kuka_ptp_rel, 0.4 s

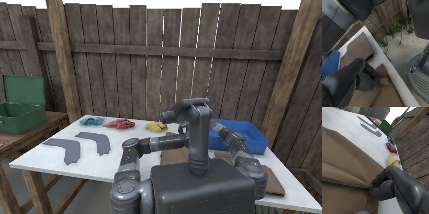R joints 95 32 -68 51 107 -72 -53, 689 -196 32, 4 9 -100, 38 92 10, 2, tips 16 33 125, 22 50 125, 2 50 126, -13 48 122, -27 49 109. L joints 94 -1 -76 111 85 -75 1, 276 -161 39, 3 9 -100, 33 94 10, 0, tips 14 -41 125, 22 -52 126, 2 -49 125, -13 -47 121, -27 -49 109. Torso joints 144. Base. Camera -257 204 641, 91 -21 -35, -21 -98 4

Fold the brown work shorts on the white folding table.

R: PTP_REL {A1 -0.32, A2 0.12, A3 0.11, A4 -0.06, A5 0.18, A6 0.12, A7 -0.56}
R: GRIP(0.3)
L: PTP_REL {A1 0.81, A2 -0.47, A3 -2.02, A4 -0.55, A5 -0.11, A6 1.69, A7 -0.29}
